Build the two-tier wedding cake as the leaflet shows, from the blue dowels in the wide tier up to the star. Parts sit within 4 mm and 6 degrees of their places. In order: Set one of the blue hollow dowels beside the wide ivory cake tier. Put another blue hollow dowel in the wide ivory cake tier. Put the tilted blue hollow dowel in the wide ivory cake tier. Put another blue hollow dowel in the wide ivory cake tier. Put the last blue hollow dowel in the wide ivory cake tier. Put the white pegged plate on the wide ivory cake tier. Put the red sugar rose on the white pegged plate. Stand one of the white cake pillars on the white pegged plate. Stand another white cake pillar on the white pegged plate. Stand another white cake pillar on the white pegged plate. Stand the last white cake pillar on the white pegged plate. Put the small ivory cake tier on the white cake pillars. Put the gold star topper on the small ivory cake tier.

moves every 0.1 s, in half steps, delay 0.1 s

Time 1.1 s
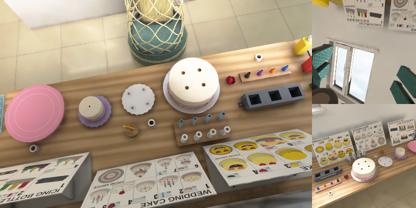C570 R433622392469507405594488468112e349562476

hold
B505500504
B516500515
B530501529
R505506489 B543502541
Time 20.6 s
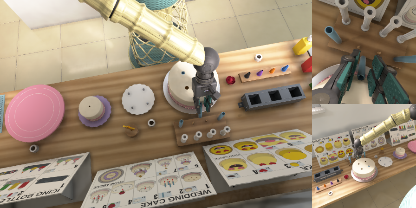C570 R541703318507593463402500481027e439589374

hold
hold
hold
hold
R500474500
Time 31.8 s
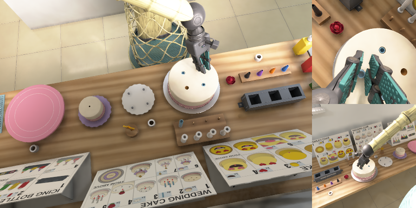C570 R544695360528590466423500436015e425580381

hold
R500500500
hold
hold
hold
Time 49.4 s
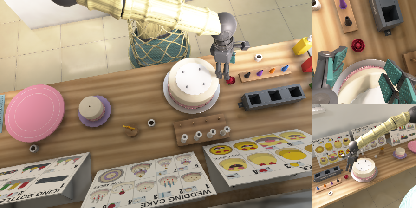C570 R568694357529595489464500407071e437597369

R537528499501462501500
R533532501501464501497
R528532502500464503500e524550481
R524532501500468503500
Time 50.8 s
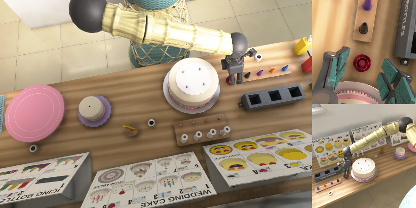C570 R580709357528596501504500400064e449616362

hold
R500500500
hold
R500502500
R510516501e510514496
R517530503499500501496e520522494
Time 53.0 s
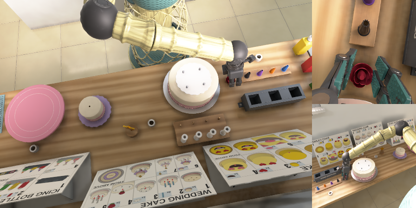C570 R584721357528596501504500400039e455622360

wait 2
R497472500
R490440499500504500500e479468507
R473418499500512500500e461450512
R457410495500520500500e451440516
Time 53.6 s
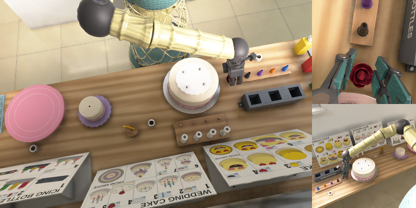C570 R583714357528596501503500400039e453618361

R446410492500524500500e440438519
R438416493501524501500e434442522
R426428490501524501500e427448524
R415442487501522501500e418456524
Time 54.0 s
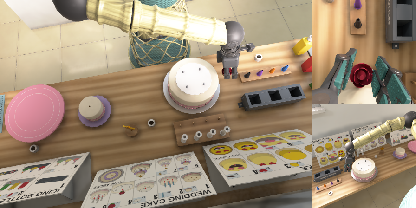C570 R569693355528596495484500401039e435602367

R405462483501524501500e413466524
R399480483501526501500e411476523
R402496483501524501500e416486521
R411510483500522503500e427494518
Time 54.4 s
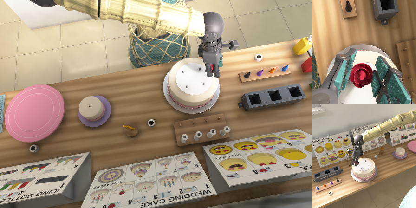C570 R551686352527596491468500405039e420597371

R442526488500514503500
R474534495
R493526499
hold
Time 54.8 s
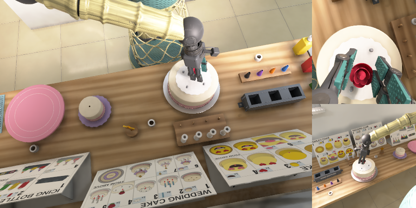C570 R537691350525596489458500409039e410598373

hold
hold
R501510499499500499500
R500518500496500499500
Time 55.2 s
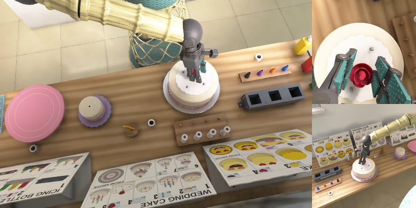C570 R537691350524596489458500409039e410597373

R500516500
R500510500499500499516
R500506500500500500500
hold
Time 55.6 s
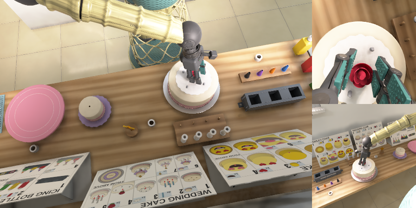C570 R537695349525596487458498409044e410598373

hold
hold
hold
R500474500e493496504
R501448493e489486512
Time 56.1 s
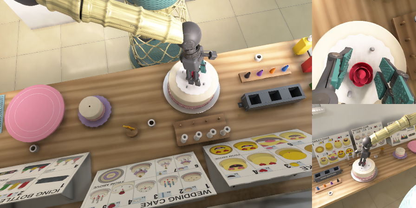C570 R537695349525596487458498409055e410598373

R505444466499506499500e497486509
R513458438497514497496e510492501
R517480428496524496500e520496497
R517496428494530494496
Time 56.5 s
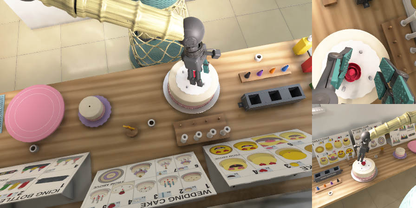C570 R539684340526595484452498413051e411596374

R518500420494532492500
R521502412493534490497e537502491
R521508406493534493500e542506488
R521508406493534493500e548506488
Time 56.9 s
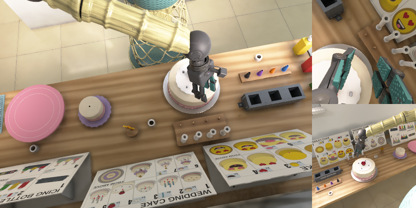C570 R542684324526593475434498425045e417596373

R518506418491534492500e545504491
R517508428491532492497e544504492
R517514428494524494500e544512489
R517524430496516496500e541526484
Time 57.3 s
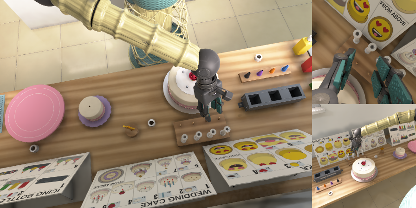C570 R546686305523591465417500444042e427597370

R513536452e529528484
R508536477497502500500e518520490
R503522494
hold
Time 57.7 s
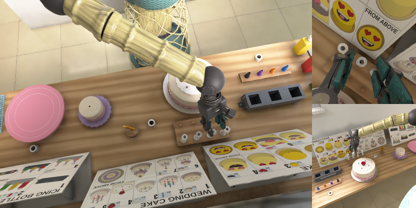C570 R549693294522590462413500450042e434603367

R501500501
hold
R501504499
R510518487
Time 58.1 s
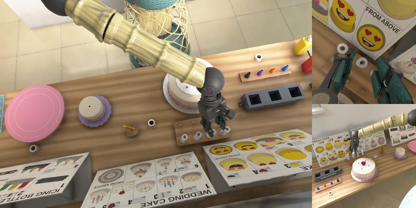C570 R549693294522590462413500450042e434603367

R515534476500500500495
R512542479
R507538490e511526488
R503518497
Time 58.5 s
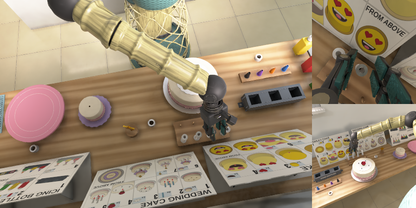C570 R552700290522590462413500450038e438607365

R500506500
hold
R500500500500500500463
R500498500
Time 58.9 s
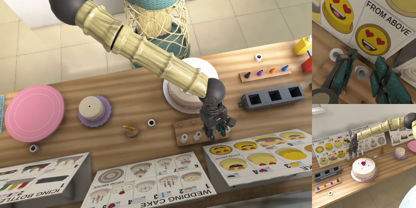C570 R552703290522590462413500450037e439609364

hold
hold
hold
hold
R500470500
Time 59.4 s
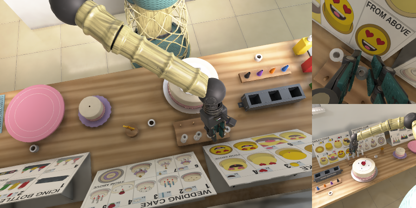C570 R552702290522590462413500450023e439609364

R500438506
R499416527500498500500e479458519
R495416551500496500500e469452523
R491426572500496500500e462446528
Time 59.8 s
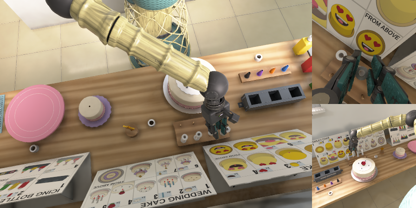C570 R552689294522590462414500449023e434600368

R489442589500494500500e460446530
R489454598501494501500e461450532
R489462601501494501500e462456530
R489468603503492500500e465460530
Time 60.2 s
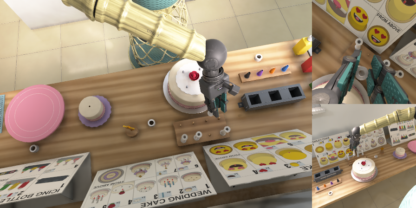C570 R549677311524589462416500446023e427591373

R489472606503492500500e468462530
R490482602501494501500e474466527
R492496592501494501500e482474522
R495520557e493492507
